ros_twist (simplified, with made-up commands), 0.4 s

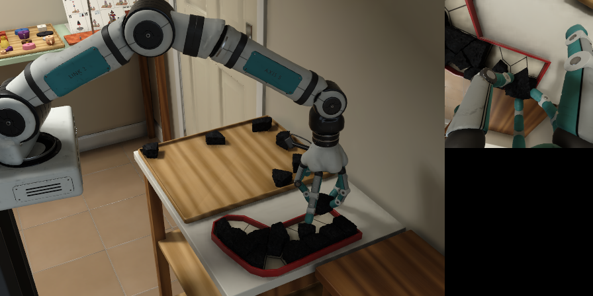R 708 -210 98, -1 -9 -100, 92 -40 2, 43, tips 0 -28 147, 105 -34 135, 18 25 147, -17 24 146, -109 -35 133. Base. Camera 217 -1089 849, 23 82 -52, 96 -29 -3

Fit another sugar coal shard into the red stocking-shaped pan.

twist: {linear: {x: -0.014, y: 0.006, z: -0.074}, angular: {x: -0.08, y: -0.23, z: -0.02}}
gripper: {position: 0.039}
thumb: {thumb_x: 0.000, thumb_y: 0.000, thumb_z: 0.000}
index: {index_x: 0.000, index_y: 0.000, index_z: 0.000}
middle: {middle_x: 0.000, middle_y: 0.000, middle_z: 0.000}
ring: {ring_x: 0.000, ring_y: 0.000, ring_z: 0.000}
little: {little_x: 0.000, little_y: 0.000, little_z: 0.000}
cmd_vel: {linear: {x: 0.000, y: 0.000}, angular: {z: 0.000}}
